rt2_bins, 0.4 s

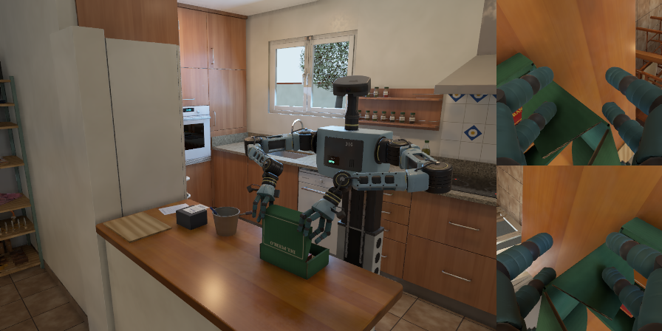R 568 -85 1119, 57 24 -79, -73 -31 -62, 45, tips 18 -30 132, 19 31 131, -19 30 131, -19 -31 131. L 562 144 1120, 58 -20 -79, 74 -27 62, 44, tips 19 30 131, 19 -30 131, -19 -30 131, -19 31 131. Base. Camera 1469 780 1627, -68 -70 -23, -72 69 -1

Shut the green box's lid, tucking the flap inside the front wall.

0 104 126 114 145 91 128 152 128 128 128 128 128 128 128 128 128 128 128 127 102 129 114 115 88 131 154 128 128 128 128 128 128 128 128 128 128 128 128 128 128 128
